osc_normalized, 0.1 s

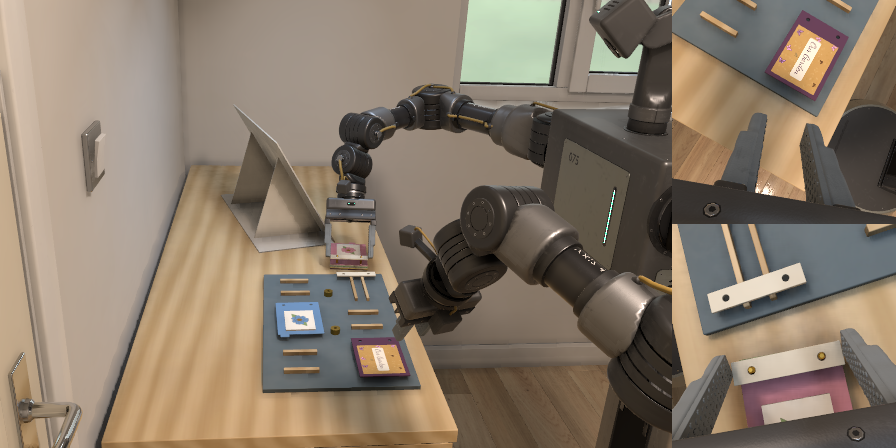R 473 -355 859, 8 52 -85, 99 -16 0, 84. L 482 179 976, 14 -55 -82, -97 -26 1, 28. Base. Camera 747 1015 1483, -16 -91 -37, -99 16 4

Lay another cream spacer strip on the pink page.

[-0.001, -0.001, -0.017, 0.000, 0.000, 0.000, -0.43, 0.000, 0.000, 0.000, 0.000, 0.000, 0.000, 0.50, 0.000, 0.000, 0.000]
